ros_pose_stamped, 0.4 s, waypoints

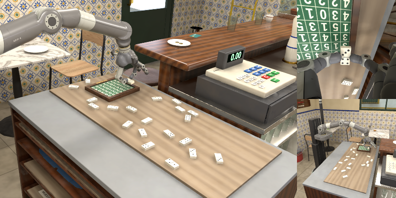R 859 183 71, 22 6 -97, 93 27 23, 17, tips 0 -24 159, 30 108 169, 0 17 160, -30 108 169. Base. Camera 80 -1200 738, 49 75 -44, 85 -52 7
pose: {position: {x: 0.8587, y: 0.1835, z: 0.0711}, orientation: {x: 0.595, y: 0.795, z: 0.092, w: 0.071}}
gripper: {position: 0.0173}
thumb: {thumb_x: 0.0000, thumb_y: -0.0236, thumb_z: 0.1586}
index: {index_x: 0.0303, index_y: 0.1079, index_z: 0.1695}
middle: {middle_x: 0.0000, middle_y: 0.0171, middle_z: 0.1599}
ring: {ring_x: -0.0303, ring_y: 0.1077, ring_z: 0.1694}
base: {forward: 0.0000, left: 0.0000, turn_left: 0.000}

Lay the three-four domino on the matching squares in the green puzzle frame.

pose: {position: {x: 0.8596, y: 0.1854, z: 0.0539}, orientation: {x: 0.598, y: 0.793, z: 0.087, w: 0.078}}
gripper: {position: 0.0025}
thumb: {thumb_x: 0.0000, thumb_y: -0.0213, thumb_z: 0.1575}
index: {index_x: 0.0303, index_y: 0.1098, index_z: 0.1686}
middle: {middle_x: 0.0000, middle_y: 0.0135, middle_z: 0.1584}
ring: {ring_x: -0.0303, ring_y: 0.1102, ring_z: 0.1678}
